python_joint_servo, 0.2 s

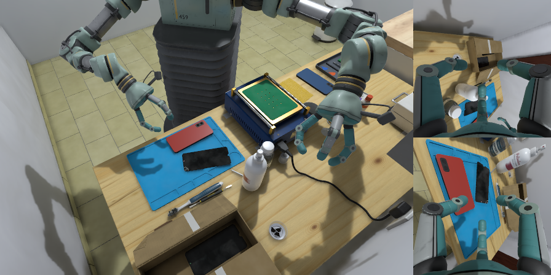R joints 55 38 -59 114 -123 61 -143, 502 -5 115, 27 78 -57, 91 -2 40, 60, tips 0 -38 147, 33 19 147, -33 19 147. L joints 78 67 -61 90 -117 62 -11, 653 426 266, 79 -22 -57, 55 -16 82, 60, tips 0 38 139, 32 -19 139, -33 -19 140. Torso joints 266. Camera 982 256 730, -57 -15 -81, -22 98 -2
right.servo_j([0.963, 0.668, -1.031, 1.997, -2.143, 1.063, -2.492])
right.gripper.move(0.060)
right.move_thumb(0.000, -0.038, 0.147)
right.move_index(0.033, 0.019, 0.147)
right.move_middle(-0.033, 0.019, 0.147)
left.servo_j([1.360, 1.178, -1.062, 1.574, -2.035, 1.083, -0.192])
left.gripper.move(0.060)
left.move_thumb(0.000, 0.038, 0.139)
left.move_index(0.032, -0.019, 0.139)
left.move_middle(-0.033, -0.019, 0.140)
torso.move(0.266)

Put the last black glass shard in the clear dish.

finish()
